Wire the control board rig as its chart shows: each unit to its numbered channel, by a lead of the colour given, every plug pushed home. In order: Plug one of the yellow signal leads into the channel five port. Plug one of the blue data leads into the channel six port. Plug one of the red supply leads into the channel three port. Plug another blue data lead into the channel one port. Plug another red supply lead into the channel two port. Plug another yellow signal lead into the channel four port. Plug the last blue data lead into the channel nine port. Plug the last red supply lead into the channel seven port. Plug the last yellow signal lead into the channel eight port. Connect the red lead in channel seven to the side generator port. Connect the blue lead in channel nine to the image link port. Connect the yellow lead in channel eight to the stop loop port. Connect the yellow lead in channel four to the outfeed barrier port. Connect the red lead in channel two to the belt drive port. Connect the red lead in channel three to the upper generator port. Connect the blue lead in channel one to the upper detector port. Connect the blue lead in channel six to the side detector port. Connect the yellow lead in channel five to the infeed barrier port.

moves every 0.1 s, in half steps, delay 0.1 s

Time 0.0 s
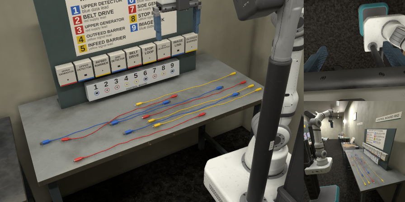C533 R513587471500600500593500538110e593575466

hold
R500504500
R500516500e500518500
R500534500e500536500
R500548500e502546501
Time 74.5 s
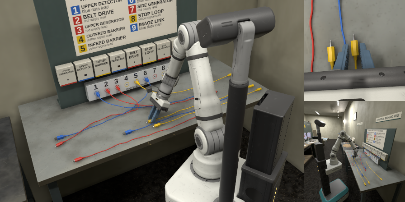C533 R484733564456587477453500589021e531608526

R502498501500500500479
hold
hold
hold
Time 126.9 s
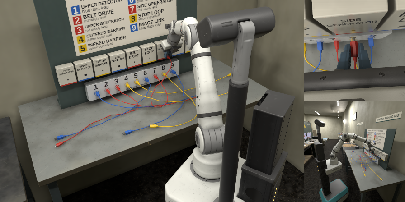C533 R508688656476586544588500547013e537615541

R494500511
R495500509
R495500509
R497498509
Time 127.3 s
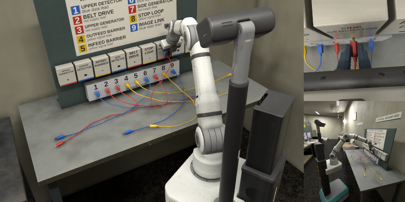C533 R507688658476586544588500547013e537617543

R496500511
R494500511
R492500512
R491500514
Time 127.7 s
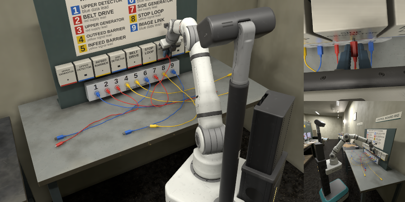C533 R506688660477587544588500547013e536618545

R491500516
R491500516
R491500516
hold
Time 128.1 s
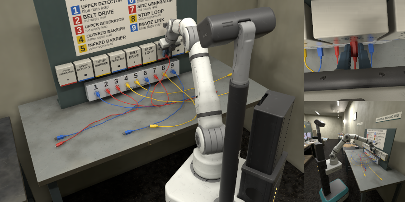C533 R505688661477587543589500547013e536619546

hold
R496500505
R500500500
R501500498
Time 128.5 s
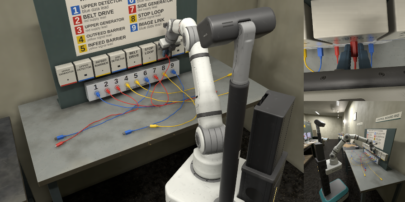C533 R505688661477587544589500546013e536619546

hold
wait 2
R501500498500500500511
hold
hold
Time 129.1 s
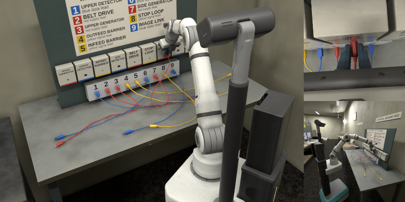C533 R505688661477586545589500546013e536619545

hold
R501496498
R506482489
R511466479
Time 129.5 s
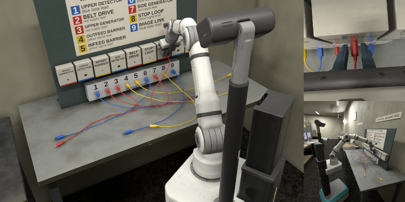C533 R505688661477586545589500546024e536618545

R522456459
R528456442500498500500
R529464421500488500500
R523476405498478499500
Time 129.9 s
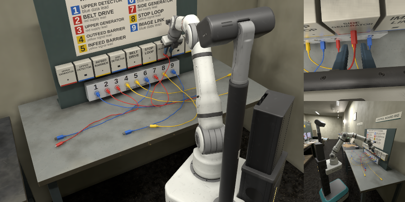C533 R509681653476586545588500547024e538613537

R505494396498470499500
R482508395500464500500
R463520397500460500500
R454524398498460499500
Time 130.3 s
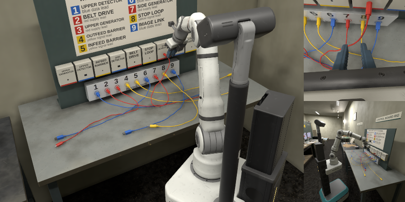C533 R511679633468586539578500563024e542605520

R449528401498460499500
R446530402498462499500
R446530404500462500500
R448532404500460500500
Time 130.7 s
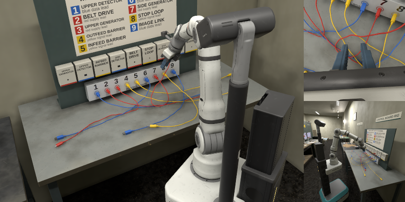C533 R501684612459587529557500582024e542601509

R449534405497460501500
R449538405497460501500
R449540407500460500500
R451542406500462500500
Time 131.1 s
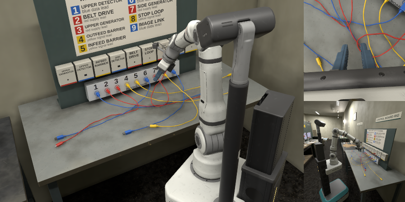C533 R491691592453587516532500595024e542600502

R451544408498462499500
R452546410497460501500
R451550414497460501500
R450552416500462500500
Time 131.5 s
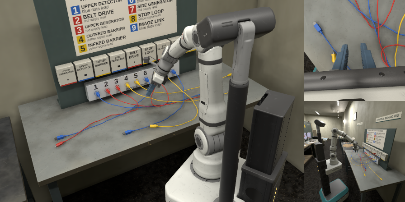C533 R481700573450587503505500600024e540599500

R449554420500462500500
R449556424500464500500
R456554437497468501500
R461546447500472500500
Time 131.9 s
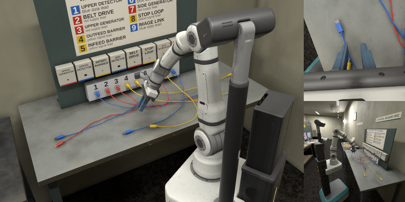C533 R470712556452587489478500598024e536600503

R469536460500480500500
R479528470500488500500
R489516484
hold
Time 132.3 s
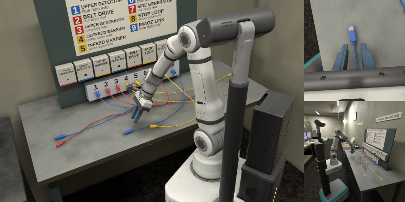C533 R464720547454587482463500593024e530602507

hold
hold
R494512498499496502500
R485526495499492502500
R477538492500490500500
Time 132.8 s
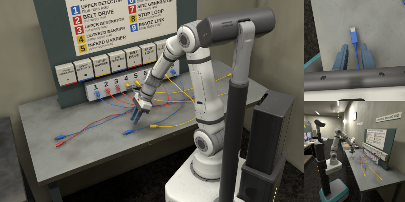C533 R463721546454587481462500593024e529602508

R476542490500490500500
R480540491500492500500
R482536492500494500500
R485528493
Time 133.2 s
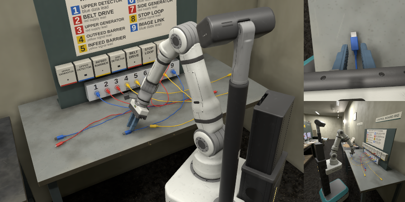C533 R458730544455587478456500590024e522606514

R491520495
R495510496
hold
hold
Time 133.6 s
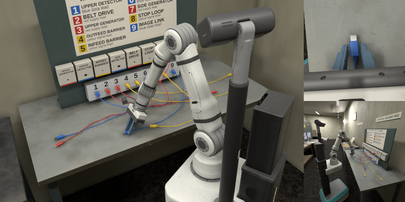C533 R456734543455587477455500589024e518607517

R500500500500500500476
hold
hold
hold
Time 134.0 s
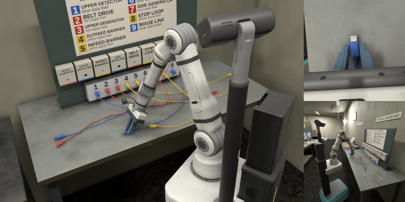C533 R456734543455587477455500589016e518607517

hold
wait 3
R505480504
R509456509500502500500
R519434519500510500500
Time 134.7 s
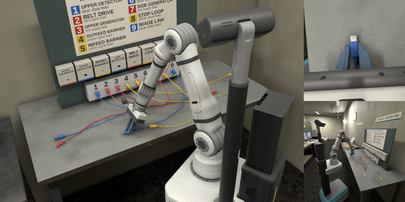C533 R456733543455587477455500589015e519607516

R527426526500518500500
R545424536500524500500
R563426544500528500500
R580440552500530500500
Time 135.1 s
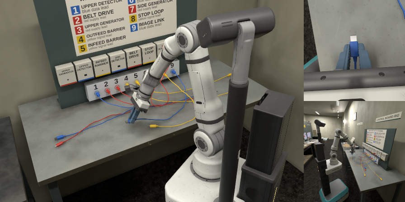C533 R462719549453586483465500594015e530602507

R589456555498530499500
R595472557499530497500
R597478558501530498500
R599480556501530498500
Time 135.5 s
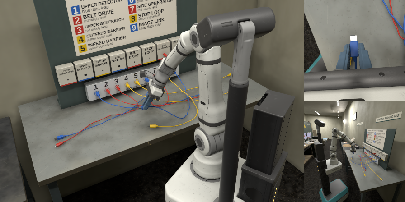C533 R479708560450586493486501599015e540599499

R599482556500530500500
R601482557500530500500
R601482557501530498500
R601482557501532498500
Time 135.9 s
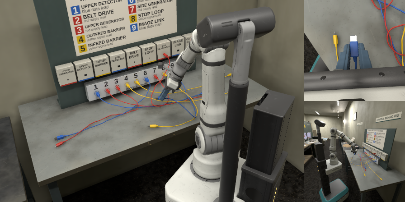C533 R500704572449586503508500600015e544599496

R599482558501532498500
R601482559500530500500
R600480561500530500500
R594478567501530498500
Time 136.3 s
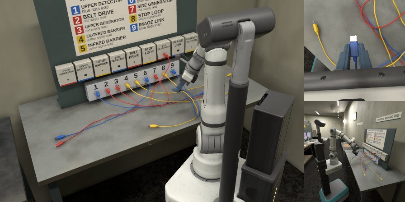C533 R520700583451586515529500596015e547599497

R583474578501530498500
R566472592501530498500
R548470602500530500500
R523468609500532500500
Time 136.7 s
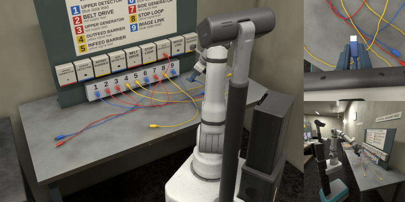C533 R538695599456586524549500587015e550600504

R505468611500532500500
R492468613500530500500
R487468614503530499500
R485472613503530499500
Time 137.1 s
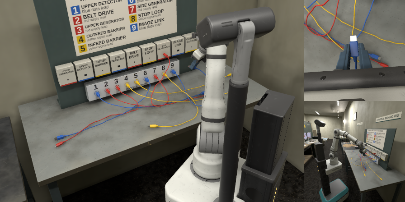C533 R540688621462587533567501574015e551603517

R483476613502530501500
R479488613502530501500
R474500609502530501500
R471514594502524501500
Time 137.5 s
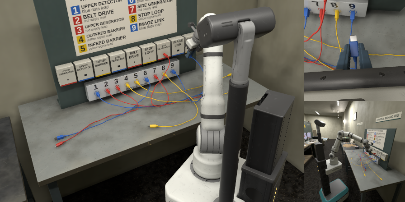C533 R537683645471587540581500558015e549609531

R472522577502518501500
R477524558500510500500
R482522542
R489514521
